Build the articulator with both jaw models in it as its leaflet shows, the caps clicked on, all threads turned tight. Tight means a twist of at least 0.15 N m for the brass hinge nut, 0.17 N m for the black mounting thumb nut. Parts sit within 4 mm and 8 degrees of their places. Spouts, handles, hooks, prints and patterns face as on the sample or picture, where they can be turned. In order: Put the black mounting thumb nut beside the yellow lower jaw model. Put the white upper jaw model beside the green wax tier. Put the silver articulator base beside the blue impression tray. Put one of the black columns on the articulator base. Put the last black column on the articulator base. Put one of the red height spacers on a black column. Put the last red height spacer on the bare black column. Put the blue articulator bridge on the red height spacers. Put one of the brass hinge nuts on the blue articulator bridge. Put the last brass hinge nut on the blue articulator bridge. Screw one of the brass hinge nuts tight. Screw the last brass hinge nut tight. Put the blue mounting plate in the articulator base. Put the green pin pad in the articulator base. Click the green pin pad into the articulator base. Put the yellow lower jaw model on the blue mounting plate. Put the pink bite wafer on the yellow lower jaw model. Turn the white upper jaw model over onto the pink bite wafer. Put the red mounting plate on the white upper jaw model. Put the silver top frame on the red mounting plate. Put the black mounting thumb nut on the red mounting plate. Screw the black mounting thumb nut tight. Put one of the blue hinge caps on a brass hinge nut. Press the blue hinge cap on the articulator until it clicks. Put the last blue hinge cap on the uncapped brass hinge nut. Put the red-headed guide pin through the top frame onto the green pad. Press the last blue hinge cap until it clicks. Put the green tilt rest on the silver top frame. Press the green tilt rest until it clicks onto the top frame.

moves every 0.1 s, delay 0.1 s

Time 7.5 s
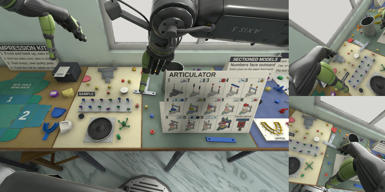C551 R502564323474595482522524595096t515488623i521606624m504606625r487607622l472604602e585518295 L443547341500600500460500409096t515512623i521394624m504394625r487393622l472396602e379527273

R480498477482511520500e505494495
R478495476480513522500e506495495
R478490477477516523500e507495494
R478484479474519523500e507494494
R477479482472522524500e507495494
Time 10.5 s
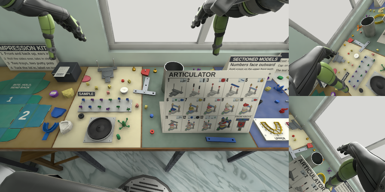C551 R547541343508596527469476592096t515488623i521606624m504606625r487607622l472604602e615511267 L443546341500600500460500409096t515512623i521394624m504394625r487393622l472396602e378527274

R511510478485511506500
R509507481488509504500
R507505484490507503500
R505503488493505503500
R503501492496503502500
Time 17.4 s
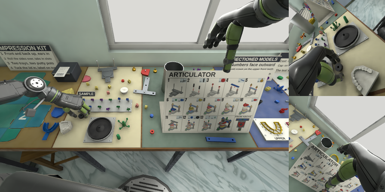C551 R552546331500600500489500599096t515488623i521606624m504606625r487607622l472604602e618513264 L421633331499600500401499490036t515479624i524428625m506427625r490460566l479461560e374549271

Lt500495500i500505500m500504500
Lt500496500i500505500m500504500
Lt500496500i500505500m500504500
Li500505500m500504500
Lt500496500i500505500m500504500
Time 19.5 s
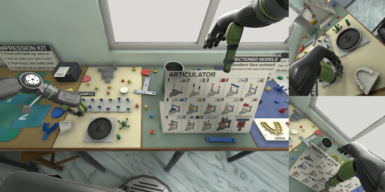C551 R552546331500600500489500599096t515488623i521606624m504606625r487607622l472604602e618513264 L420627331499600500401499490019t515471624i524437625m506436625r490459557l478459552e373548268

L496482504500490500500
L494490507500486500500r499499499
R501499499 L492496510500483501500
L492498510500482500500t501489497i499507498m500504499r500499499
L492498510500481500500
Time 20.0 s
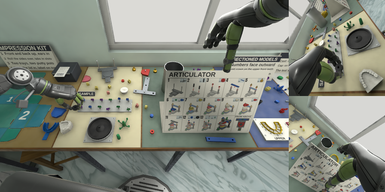C551 R552546331500600500489500599096t515488623i521606624m504606625r487607622l472604602e618513264 L416620336499600500407499462019t515471624i524437625m506437625r490458556l478458551e372549262

L491498509500481500500
L491498509500482500500
L491498510500482500500
L492498510500481501500
L492498510500481501500
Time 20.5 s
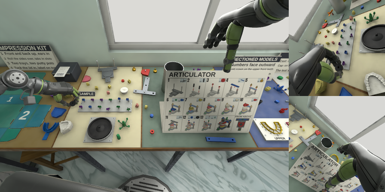C551 R552546331500600500489500599096t515488623i521606624m504606625r487607622l472604602e618513264 L411620341499600499426499432019t515471624i524437625m506436625r490457556l478458551e371550259

L491498510500481500500
L491498510500481500500
L491498509500481500500
L492498509500481500500
L492498510500481501500
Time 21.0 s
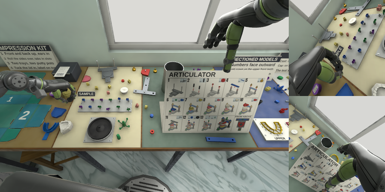C551 R552546331500600500489500599096t515488623i521606624m504606625r487607622l472604602e618513264 L406620347500600499455499411019t515471624i524437625m506436625r490457556l478458551e371550258

L492498510501482501500
L492499510501482500500
L493504507500485500500
L495508504499490500500
L498509502500495500500
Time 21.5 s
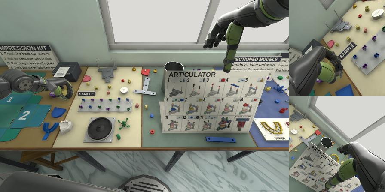C551 R552546331500600500489500599096t515488623i521606624m504606625r487607622l472604602e618513264 L401622352500600499482499402019t515471624i524437625m506436625r490457556l478458551e372549261

L500508500
hold
L501500498
L501499499500499500500
hold
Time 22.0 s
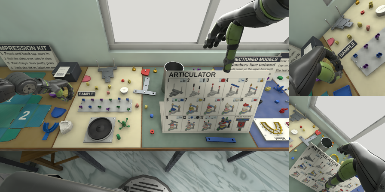C551 R552546331500600500489500599096t515488623i521606624m504606625r487607622l472604602e618513264 L401624352500600499484499401019t515471624i524437625m506436625r490457556l478458551e372549262

hold
L500501499
L500505499
L501509499501501501500
L501512499
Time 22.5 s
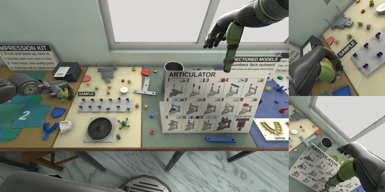C551 R552546331500600500489500599096t515488623i521606624m504606625r487607622l472604602e618513264 L401626352499600499484499401019t515470624i524437625m506436625r490457556l478458551e372549262

L500510499
L500507500
L501505499
L501504499
L501503499
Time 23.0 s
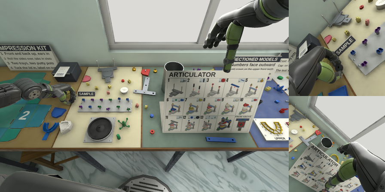C551 R552546331500600500489500599096t515488623i521606624m504606625r487607622l472604602e618513264 L401632352499600500483499401019t515471624i524437625m506436625r490457556l478458551e372550265

L501503499
hold
L500500499
hold
hold
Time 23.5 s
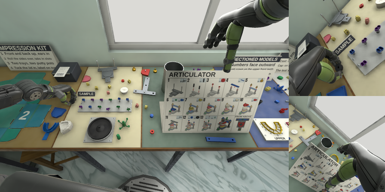C551 R552546331500600500489500599096t515488623i521606624m504606625r487607622l472604602e618513264 L401633353499600500483500401019t515471624i524437625m506437625r490457556l478458551e373550265

Lt501492499i499505499m500503499
Lt500497500i500502500m500501500
Lt500501500i500499500m500499500
Lt500503500i500497500m500497500
Lt500505500i500495500m500495500
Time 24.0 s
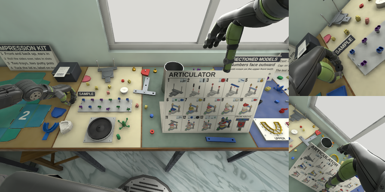C551 R552546331500600500489500599096t515488623i521606624m504606625r487607622l472604602e618513264 L401633353499600500483500401021t515472625i524436626m506436625r490457556l478458551e373550266

Lt500504500
Li500496500m500497500r500501502l500501502
Lm500498500r500501504
Lr500503505l501502506
Lr500501506l501501503
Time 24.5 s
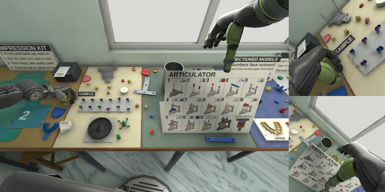C551 R552546331500600500489500599096t515488623i521606624m504606625r487607622l472604602e618513264 L401633352499600500483499401031t515476624i524430626m506430625r490458559l478459553e373550266

L501497499l501503504
L501494499r500500504l501501503
L501489498r500500502
L501482497501501500500r500500502
L502477494501503500500t500505500i500494500m500495500l500500501
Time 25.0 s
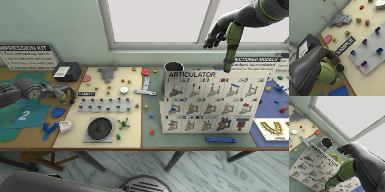C551 R552546331500600500489500599096t515488623i521606624m504606625r487607622l472604602e618513264 L401629352499600500483500401031t515476624i524430626m506430625r490460565l479461558e372550263

L504479488500507500500t500514500i500486500m500486500r500500501l500500501
L505484482500511500500
L505488477500515500500
L506492474500517500500
L507493473500518499500
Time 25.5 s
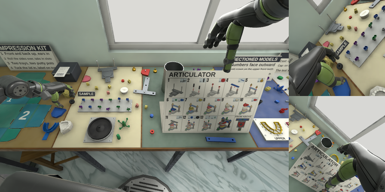C551 R552546331500600500489500599096t515488623i521606624m504606625r487607622l472604602e618513264 L403622344499600501465500406058t515490624i524417626m506416625r490460566l479461559e370550255

L506493473500518499500e499505479
L506493473500518500500e499506479
L507493473500518500500e500506482
L507493473500518500500
L506493473500518500500
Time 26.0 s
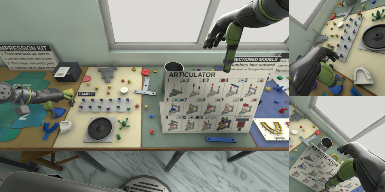C551 R552547331500600500489500599096t515488623i521606624m504606625r487607622l472604602e618513265 L407618328500600501433500426059t515490624i524416626m506416625r490460566l479461559e370553241

L506494473500517500500
L506496475500516500500
L505501481500513500500
L503506487500509500500
L502508493
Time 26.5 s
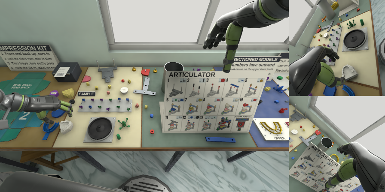C551 R552547331500600500489500599096t515488623i521606624m504606625r487607622l472604602e618513265 L409619317500600501416500446059t515490624i524416626m506416625r490460566l479461559e370554236

L501507497500501500500
L501504499
hold
hold
hold
L500503499
